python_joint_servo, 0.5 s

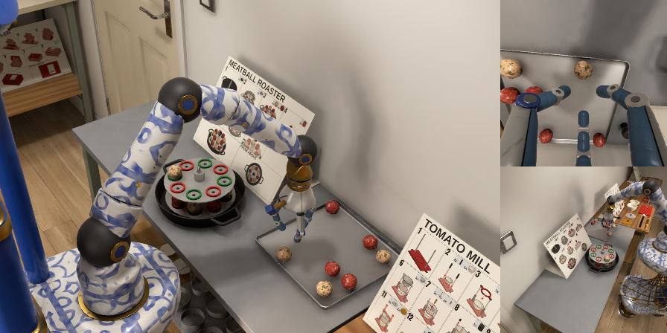R joints -14 38 -29 97 23 52 -89, 539 -58 93, -2 2 -100, 43 90 1, 45, tips 0 -31 147, 27 15 146, -26 15 146. Torso joints 515. Base. Camera -262 -990 1235, 46 65 -61, 82 -58 0
arm.servo_j([-0.240, 0.660, -0.506, 1.692, 0.402, 0.914, -1.561])
arm.gripper.move(0.045)
arm.move_thumb(0.000, -0.031, 0.147)
arm.move_index(0.027, 0.015, 0.146)
arm.move_middle(-0.026, 0.015, 0.146)
torso.move(0.515)
base.move(0.000, 0.000, 0.000)

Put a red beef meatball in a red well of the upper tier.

arm.servo_j([-0.021, 0.847, -0.518, 1.435, 0.468, 1.002, -1.624])
arm.move_index(0.026, 0.015, 0.146)
